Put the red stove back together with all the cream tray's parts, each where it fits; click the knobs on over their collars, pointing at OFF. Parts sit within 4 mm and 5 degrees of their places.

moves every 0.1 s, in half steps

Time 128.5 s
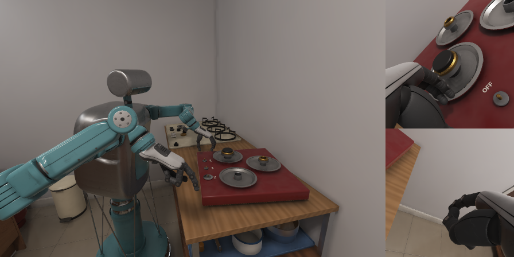C516 R480574356500600500597500477000t532578595i529610621m505540564e395557336 L510605497500600499400500504055t515488625i521418626m504419625e479560572

L489502596501462501500e459498556
L486504596503462500500e457498554
L485504597503462500500e453498553
L483504595501462501500e449496554
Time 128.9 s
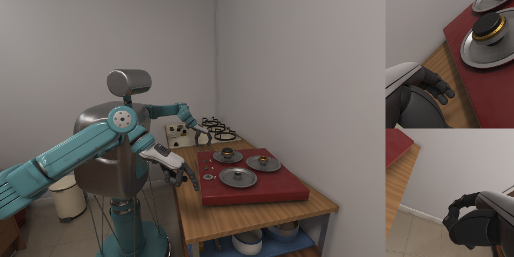C516 R480574356500600500597500477000t532578595i529610621m505540564e395556336 L507606518500600500403500475055t515488625i521418626m504419625e469560584

L481504595501462501500
L479504594501462501500
L476504594501462501500
L475504592500462500500
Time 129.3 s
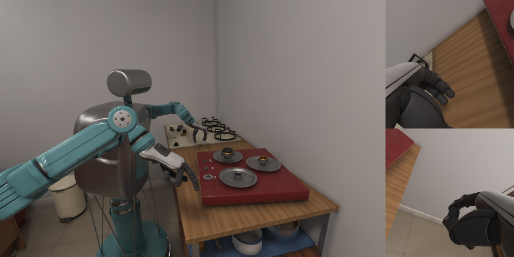C516 R480574356500600500597500477000t532578595i529610621m505540564e395557336 L503607538499600500414499449055t515488625i521418626m504419625e456559595

L472506592501462499500
L471506590503462500500
L471504590501462501500
L468504590500462500500
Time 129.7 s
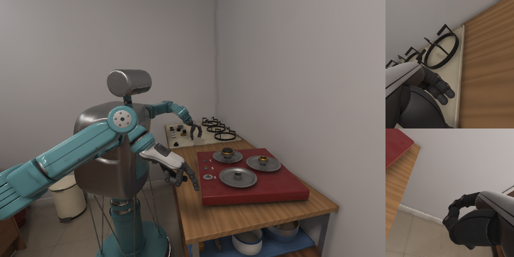C516 R480574356500600500597500477000t532578595i529610621m505540564e395557336 L496608558499600500432499427055t515488625i521418626m504419625e441558602

L465506590500462500500
L461508588501462501500
L460506587501462501500
L458506588503462500500
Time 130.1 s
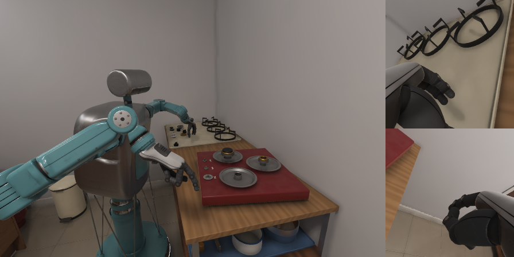C516 R480574356500600500597500477000t532578595i529610621m505540564e395557336 L488609577499600499455499411055t515488625i521418626m504419625e425554606

L455506588503462500500
L454508587500462500500e432490502
L451508584500462500500
L450508585500462500500
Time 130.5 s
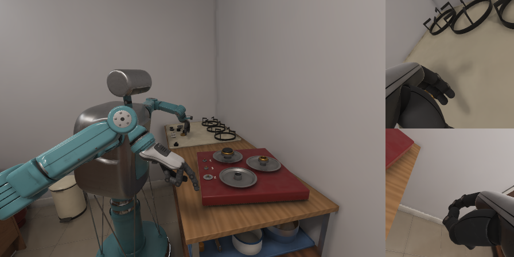C516 R480574356500600500597500477000t532578595i529610621m505540564e395556336 L478611596500600499482499402055t515488625i521418626m504419625e410552606

L447508585501462501500
L446508583501462501500
L444508582501462499500
L443508583501462499500e454496490
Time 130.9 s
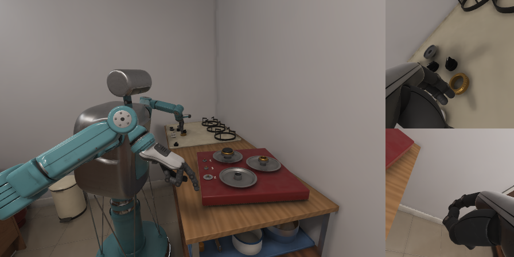C516 R480574356500600500597500477000t532578595i529610621m505540564e395556336 L466612614500600499511499401055t515488625i521418626m504419625e399549604

L440510583501464501500
L439510582501464501500
L436512579501462501500
L438512574501464499500
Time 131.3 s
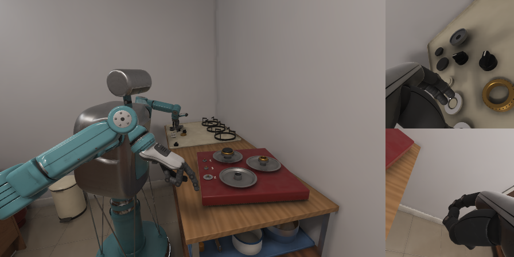C516 R480574356500600500597500477000t532578595i529610621m505540564e395556336 L452615631499600499538500407055t515488625i521418626m504419625e392548602

L447510561501472499500
L462506542501480501500
L480502523501488501500
hold
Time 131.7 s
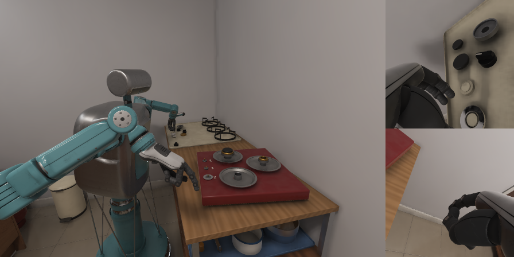C516 R480574356500600500597500477000t532578595i529610621m505540564e395556336 L444616641499600499552500415055t515488625i521418626m504419625e390547602

hold
hold
L501518499e501510501
L504534499
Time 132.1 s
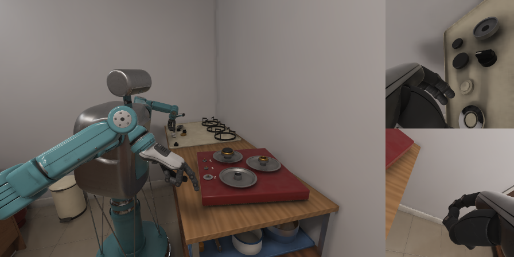C516 R480574356500600500597500477000t532578595i529610621m505540564e395556336 L444619641499600500552500415055t515488625i521418626m504419625e390548602

L506538500501502499500
L503534500
L501528499
L501522499
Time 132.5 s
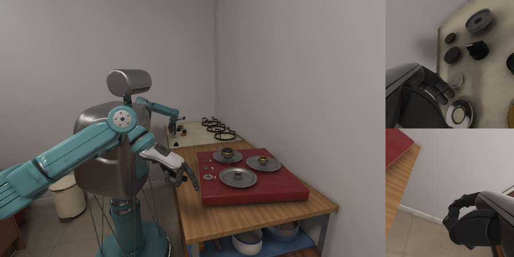C516 R480574356500600500597500477000t532578595i529610621m505540564e395556336 L445626641500600500552500414055t515488625i521418626m504419625e392549603

L500514500
hold
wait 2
Lt500496500i500504500m500505500
hold
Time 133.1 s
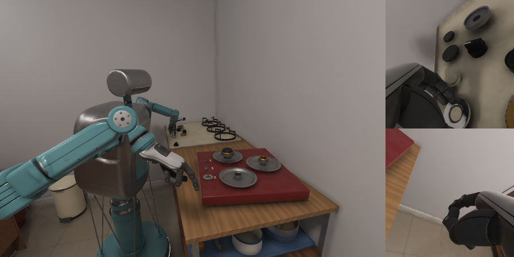C516 R480574356500600500597500477000t532578595i529610621m505540564e395556336 L445627641500600500552501414053t515488625i521419626m504420625e393549603

Lt500496500i500505500m500505500
Lt500495500i500506500m500505500
Li500506500m500505500
Lt500495500i500507500m500505500
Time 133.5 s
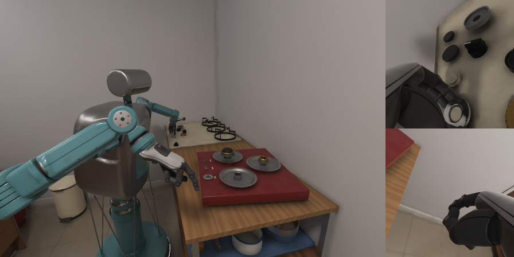C516 R480574356500600500597500477000t532578595i529610621m505540564e395556336 L445627641500600500552500414042t515483625i521425626m504427626e393549603

Lt500498499i500503499m500501499
Lt501492498i500505498m500501499
Lt501487497i500507498m500502499
Lt501484497i500509498m500504499
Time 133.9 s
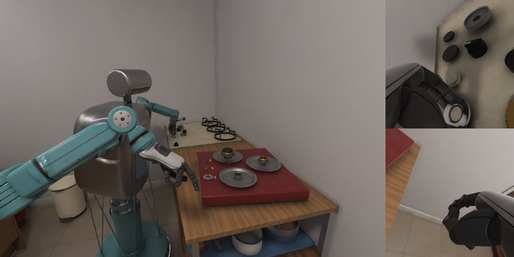C516 R480574356500600500597500477000t532578595i529610621m505540564e395556336 L445627641500600500552500414040t515482624i521427625m504427625e393549603

L503486497t501486498
L510460493500502500500
L529446479500508500500
L556448461500516500500
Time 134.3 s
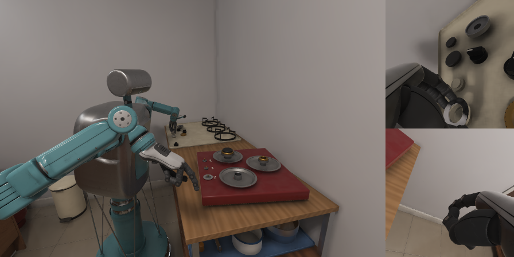C516 R480574356500600500597500477000t532578595i529610621m505540564e395556336 L448620639500600501550501413039t515481624i521427625m504428625e392548603

L577456448499522501500
L583466442499526501500e543514512
L583474437500528500500
L583476434500528500500
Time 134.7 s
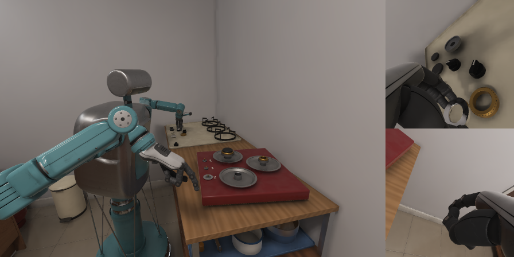C516 R480574356500600500597500477000t532578595i529610621m505540564e395556336 L465612627500600501533501406039t515481624i521427625m504428625e401550605

L582480432500528500500
L579484429499528499500
L576484426499528499500
L574484423500530500500
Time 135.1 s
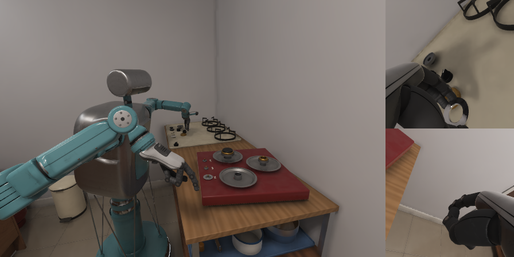C516 R480574356500600500597500477000t532578595i529610621m505540564e395556336 L482608612500600500512500401039t515481624i521427625m504428625e415552607

L571486420500530500500
L568488417499530501500
L566490414499532501500
L561490413499532499500
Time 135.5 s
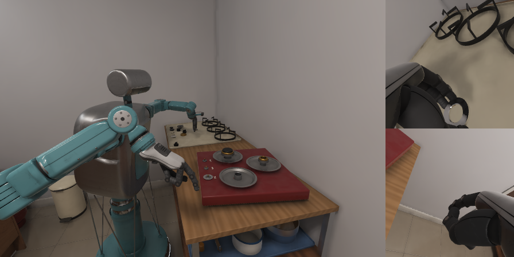C516 R480574356500600500597500477000t532578595i529610621m505540564e395556336 L497605594499600500489500401039t515481624i521427625m504428625e431555605

L557490411499532499500
L553492407500532500500
L549494405500532500500e571504471
L545494403500532500500e570498467
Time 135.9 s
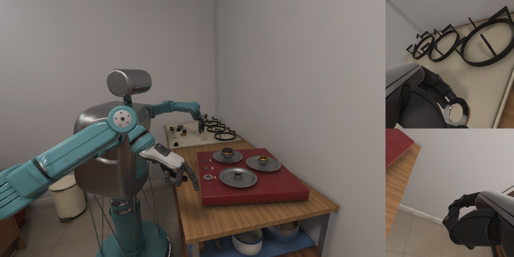C516 R480574356500600500597500477000t532578595i529610621m505540564e395556336 L509603575500600500466500406039t515481624i521427625m504428625e447557600

L540492400499534499500
L534496397499534499500
L530496398500532500500
L526496397499532501500
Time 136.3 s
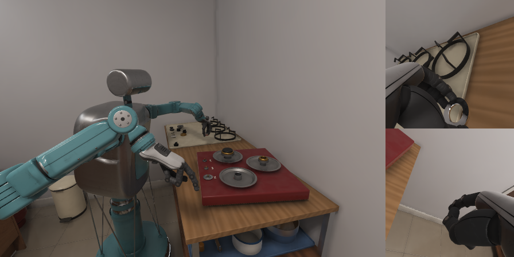C516 R480574356500600500597500477000t532578595i529610621m505540564e395556336 L517602553500600501444501417039t515481624i521427625m504428625e461558592

L519496395497534500500e555496453
L512498393499534499500e554482449
L509498393500532500500e553478445
L506500393500532500500e550474439
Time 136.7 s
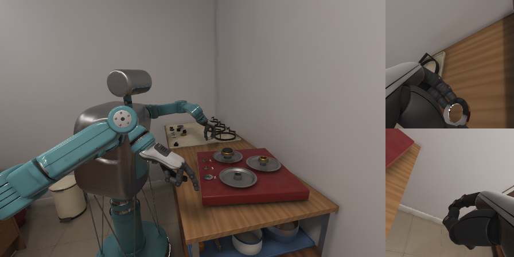C516 R480574356500600500597500477000t532578595i529610621m505540564e395556336 L520601530500600501425500433039t515481624i521427625m504428625e473556580

L500502392499532501500e546480437
L496500394499530501500e542490436
L492500395499530499500e538498434
L487502393499530499500e535500431
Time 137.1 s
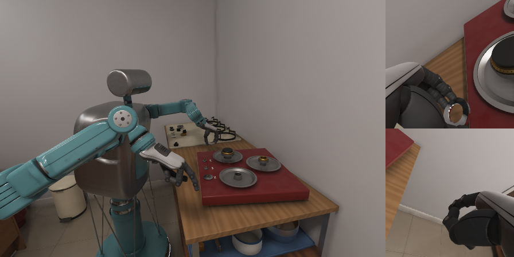C516 R480574356500600500597500477000t532578595i529610621m505540564e395556336 L520601507500600501412500452039t515481624i521427625m504428625e483553566

L483504394500530500500e531502429
L480504394500530500500e527502425
L476506395499528501500e523502423
L473508395499528501500e518504422
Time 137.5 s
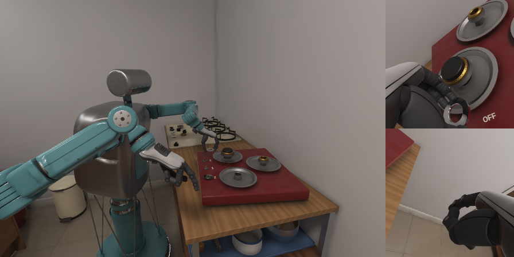C516 R480574356500600500597500477000t532578595i529610621m505540564e395556336 L516603484500600501404500473039t515481624i521427625m504428625e489553550

L470506398499528499500e514504423
L467506400499526499500e510504424
L471508413497522500500e505504434
L478508434499518501500
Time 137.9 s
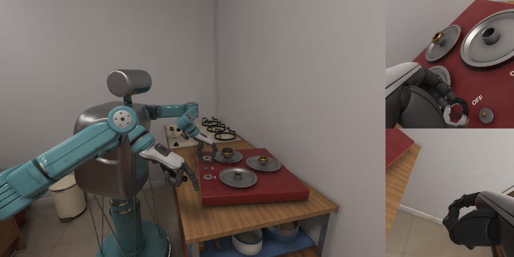C516 R480574356500600500597500477000t532578595i529610621m505540564e395557336 L510604463500600500400500491039t515481624i521427625m504428625e492554533

L485504460500510500500
L492502483499504499500
hold
hold
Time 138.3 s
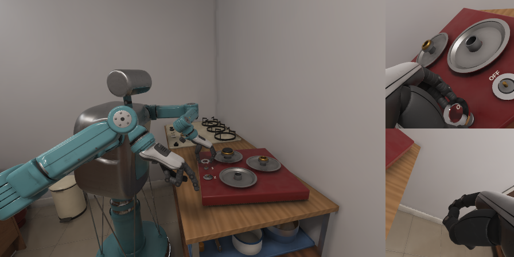C516 R480574356500600500597500477000t532578595i529610621m505540564e395557336 L508605457500600500400500496039t515481624i521427625m504428625e492554529

hold
L503520503
L507538505
L505540503
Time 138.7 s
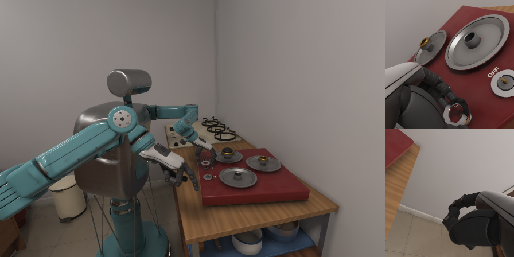C516 R480574356500600500597500477000t532578595i529610621m505540564e395557336 L508609458500600500400500496039t515481624i521427625m504428625e492557530

L501530501
L500516500
hold
L500500500
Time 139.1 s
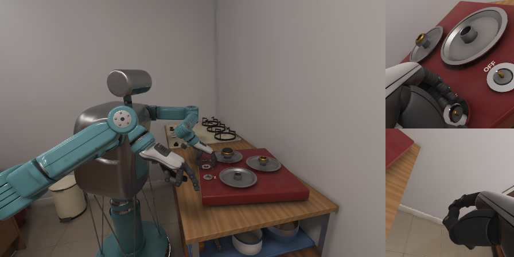C516 R480574356500600500597500477000t532578595i529610621m505540564e395557336 L509613458500600500400500496039t515481624i521427625m504428625e492559530

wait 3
L500502500t500493499i499505499m501502499
L500504500t500501500i500501500m500501500
Li500499500m500499500
Lt500501500i500498500m500498500
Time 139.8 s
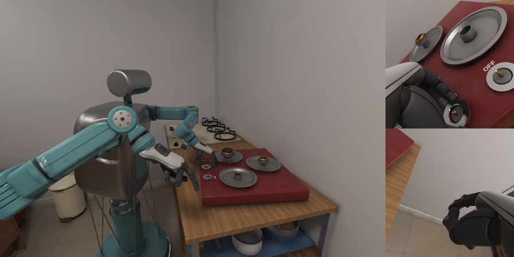C516 R480574356500600500597500477000t532578595i529610621m505540564e395557336 L509613458500600500400500496042t515483624i521426625m504427625e492559530

Lt500501500i500497500m500497500
L500498503t500503500i500497500m500497500
L501478513500498500500t500509500i500491500m500491500
L500458530500494500500t500514500i500486500m500486500
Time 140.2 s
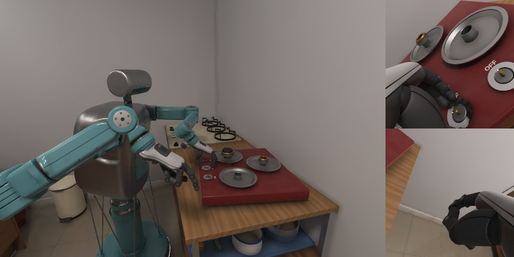C516 R480574356500600500597500477000t532578595i529610621m505540564e395557336 L509612459500600500400500496050t515487624i521421625m504422625e492559531

L499458565500490500500t500510500m500488500e498472555
L499472595501486501500i500494500e494478583
L500484610501482501500e488488594
L497490613501480501500e480494598
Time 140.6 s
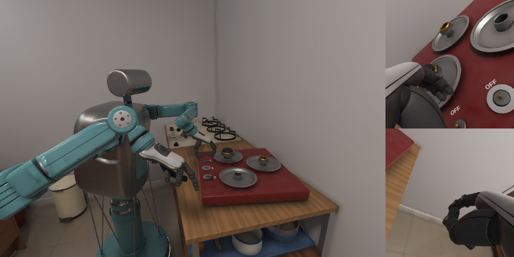C516 R480574357500600500597500477000t532578595i529610621m505540564e395556336 L508605477500600500401500486071t515496624i521410625m504411625e490554546

L494492613500480500500e472496598
L494494613500482500500e463496597
L494496613501482501500e456496595
L494498613501480501500e448498592
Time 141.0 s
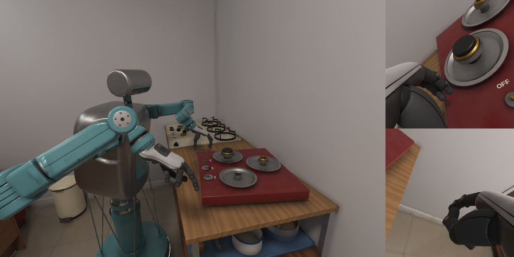C516 R480574356500600500597500477000t532578595i529610621m505540564e395557336 L507604501500600499404500472071t515497624i521410625m504410625e482554568

L491498613501480501500e438498590
L488498613501482501500e429498588
L488500613501482501500e419500586
L488502613503480500500e412502582
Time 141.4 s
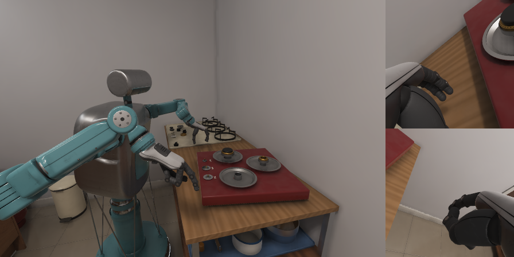C516 R480574356500600500597500477000t532578595i529610621m505540564e395556336 L504603526500600499409499459071t515497624i521410625m504410625e466553587

L487502611501480499500
L484502611500482500500
L484500611501482501500
L482500612501480501500
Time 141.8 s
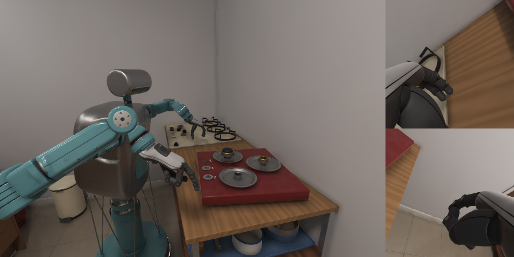C516 R480574356500600500597500477000t532578595i529610621m505540564e395556336 L501603550500600500415500447071t515497624i521410625m504410625e444554601

L481502611500480500500
L480504612500480500500
L480504612501482499500
L478502611501482499500e410502508
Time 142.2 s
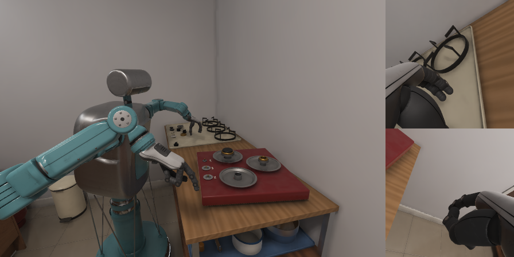C516 R480574356500600500597500477000t532578595i529610621m505540564e395556336 L496604574500600500424500435071t515497624i521410625m504410625e422554606

L477504609501480501500e418504504
L476504608500480500500e428506497
L474504609500482500500
L473506610501482499500
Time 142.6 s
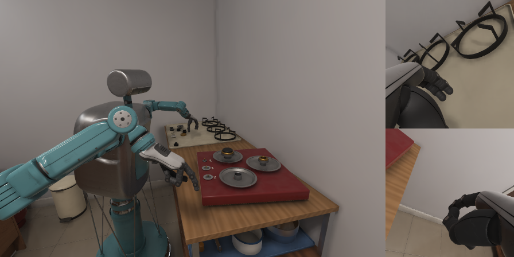C516 R480574356500600500597500477000t532578595i529610621m505540564e395557336 L490605597499600499434499425071t515497624i521410625m504410625e405555606

L471506609503480500500
L471506609501480501500e462504494
L468506609500482500500
L468506609501482499500
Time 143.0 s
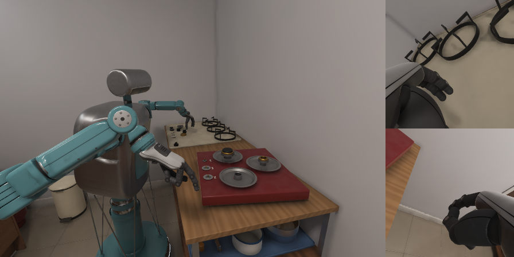C516 R480574356500600500597500477000t532578595i529610621m505540564e395556336 L484606621499600499445499416071t515497624i521410625m504410625e397555604

L467508607501480499500
L467508607501480499500e489504497
L464508607500482500500e496506498
L463508606501482501500e507504502
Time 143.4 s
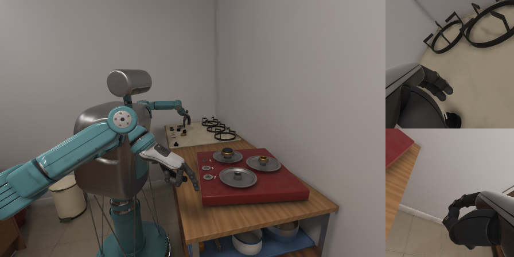C516 R480574356500600500597500477000t532578595i529610621m505540564e395557336 L476608644500600499457499410071t515497624i521410625m504410625e395555604

L463508606503480500500
L463508606501480499500
L462510604501482499500
L462512604503482500500
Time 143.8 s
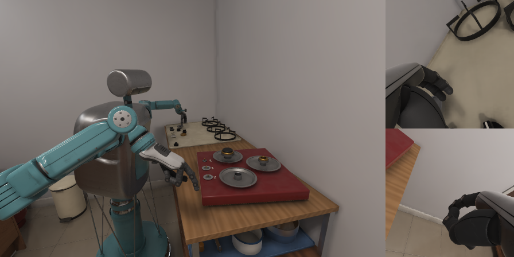C516 R480574356500600500597500477000t532578595i529610621m505540564e395557336 L468610667500600499471499404071t515497624i521410625m504410625e399555605

L460512603503482500500
L462512598501482501500
L469512579501486501500
L478508557503490500500
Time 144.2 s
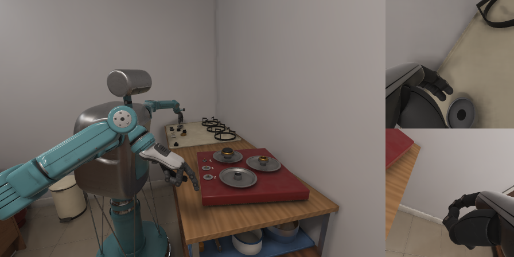C516 R480574357500600500597500477000t532578595i529610621m505540564e395557336 L459613687499600499483498402071t515497624i521410625m504410625e410556606

L490504531
L498500510
L501500501
hold
hold
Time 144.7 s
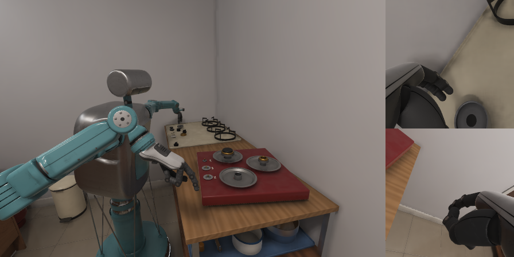C516 R480574356500600500597500477000t532578595i529610621m505540564e395557336 L458613691499600500485500401071t515497624i521410625m504410625e414556607

L501518499
L500534497500498497500
L501538499
L500532500
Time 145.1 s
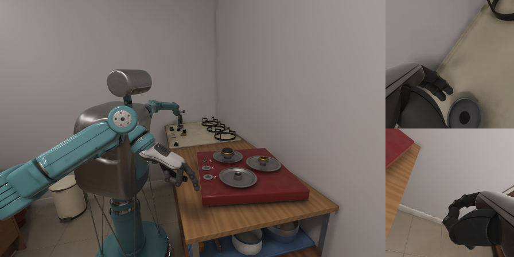C516 R480574356500600500597500477000t532578595i529610621m505540564e395557336 L458619691500600500486500401071t515497624i521410625m504410625e415557607

L500528500
L500524500
L500514500
hold
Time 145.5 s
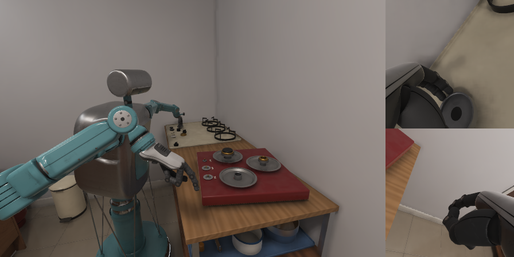C516 R480574356500600500597500477000t532578595i529610621m505540564e395557336 L458624691500600500486500401071t515497624i521410625m504410625e417557607

hold
Lt500497500i500503500m500503500
Lt500494500i500505500m500505500
Li500505500m500505500
Lt500495500i500505500m500505500
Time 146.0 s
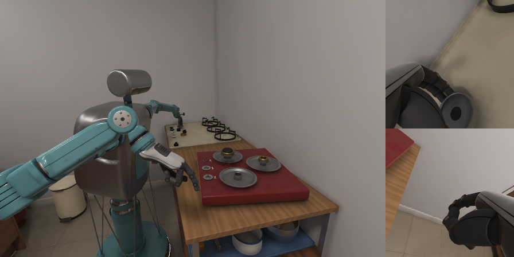C516 R480574356500600500597500477000t532578595i529610621m505540564e395557336 L458624691500600500486500401062t515492624i521415625m504415625e417557607

Lt500495500i500505500m500505500
Lt500501500i499500500m500505500
Lt500496500i500502500m500501500
Lt501489500i500506500m500501500
Lt501482498i500510499m500503499
Lm500504499
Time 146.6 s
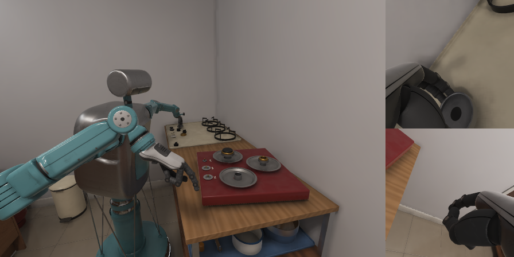C516 R480574356500600500597500477000t532578595i529610621m505540564e395557336 L458624691501600500486500401058t515490624i521417625m504417625e417557607

L501496499t501483498i499511499m501507499
L503472492500502500500
L504448480500504500500
L514436453500510500500e432496496
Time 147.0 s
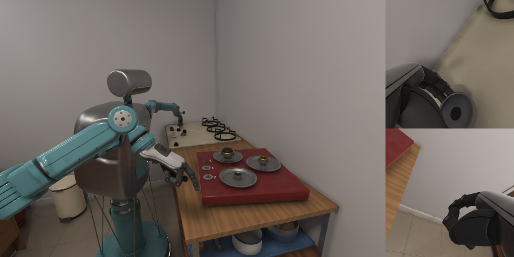C516 R480574357500600500597500477000t532578595i529610621m505540564e395557336 L458618689500600500484500401057t515489624i521417625m504417625e412556607

L525438424500516500500
L529448407500520500500
L531460400499522501500
L534470394497522500500
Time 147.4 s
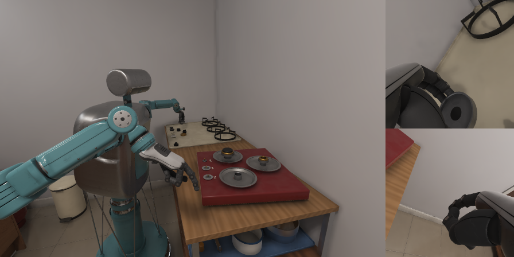C516 R480574356500600500597500477000t532578595i529610621m505540564e395556336 L465606671500600501471501404057t515489624i521417625m504417625e397555604

L536474393497522500500
L534478391497522500500e474502491
L534482391499524501500e481504493
L536484390499524501500e492502497
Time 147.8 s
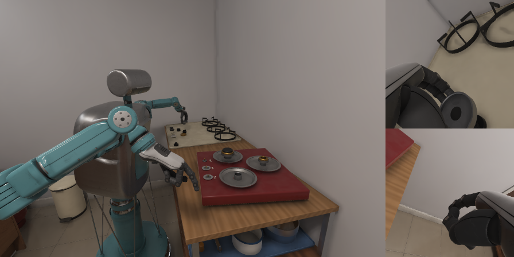C516 R480574356500600500597500477000t532578595i529610621m505540564e395556336 L472601648501600502456502410057t515489624i521417625m504417625e391555602

L534486391496524501500e500498500
L534488391496524501500e504498502
L536488390497522500500e511498503
L537490389497522500500e519500507
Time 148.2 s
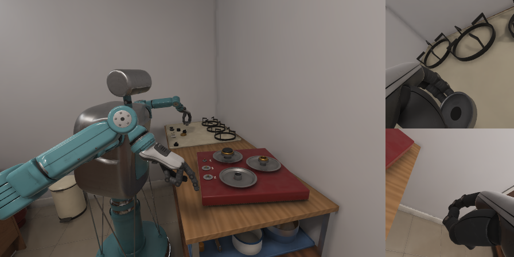C516 R480574356500600500597500477000t532578595i529610621m505540564e395557336 L480598625501600501441501419057t515489624i521417625m504417625e391554602

L536490390499524501500e529500509
L534490391499524501500e536496511
L534492391499524501500e545496511
L537492392497522500500e556498512
